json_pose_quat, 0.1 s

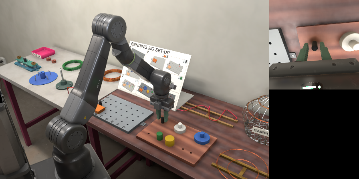R 545 93 47, 0 0 -100, 36 -93 0, 31. Base. Camera -47 -874 881, 37 78 -50, 88 -46 -8
{"arm": {"position": [0.545, 0.093, 0.047], "rotation": [0.000, -0.983, -0.185, -0.001], "gripper": 0.031}, "base": [0.000, 0.000, 0.000]}

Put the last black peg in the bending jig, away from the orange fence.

{"arm": {"position": [0.544, 0.092, 0.039], "rotation": [0.000, -0.983, -0.184, -0.002]}}
